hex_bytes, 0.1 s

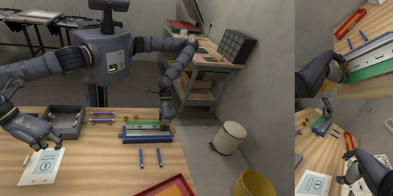R -281 470 296, 0 100 0, 100 0 -8, 62, tips 15 8 125, 24 86 125, 6 86 125, -10 40 66, -22 39 60. L 162 603 554, 0 100 1, -29 -1 96, 21, tips 17 -29 124, 23 -65 125, 6 -65 125, -9 -41 58, -21 -41 52. Base. Camera 670, 8 61 78, 99 -13 0

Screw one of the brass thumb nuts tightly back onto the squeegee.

8008008008008008005888008008008008008008008008008008008008008008008078008017EC7F59B5EFD800800800800800800800800800800800800800800800800800800
